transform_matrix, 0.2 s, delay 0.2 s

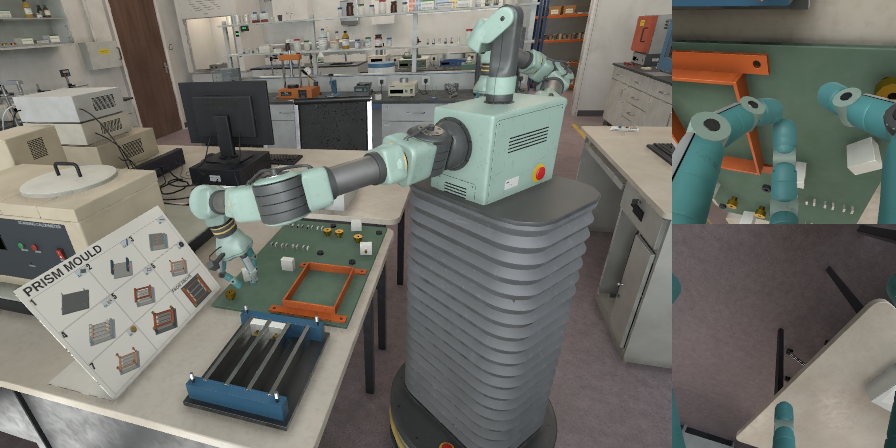R 284 -299 373, 0 0 -100, 72 70 0, 142, tips 0 -82 147, 71 41 147, -71 41 147. L 283 597 108, -9 -24 -97, 37 89 -25, 21, tips 0 35 147, 8 -5 147, -9 -5 147. Base. Camera -598 861 692, 76 -47 -44, -55 -84 -6
right matrix: -0.698 0.716 -0.001 0.284 0.716 0.698 -0.001 -0.299 0.000 -0.002 -1.000 0.373; gripper: 0.142; thumb: 0.000 -0.082 0.147; index: 0.071 0.041 0.147; middle: -0.071 0.041 0.147
left matrix: -0.924 0.372 -0.093 0.283 0.383 0.893 -0.236 0.597 -0.005 -0.254 -0.967 0.108; gripper: 0.021; thumb: 0.000 0.035 0.147; index: 0.008 -0.005 0.147; middle: -0.009 -0.005 0.147
base: 0.000 0.000 0.000

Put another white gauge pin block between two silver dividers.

right matrix: -0.698 0.716 -0.002 0.284 0.716 0.698 -0.001 -0.299 0.001 -0.002 -1.000 0.373
left matrix: -0.419 0.903 -0.098 0.357 0.908 0.415 -0.052 0.575 -0.006 -0.111 -0.994 0.094; gripper: 0.020; thumb: 0.000 0.036 0.147; middle: -0.009 -0.005 0.146
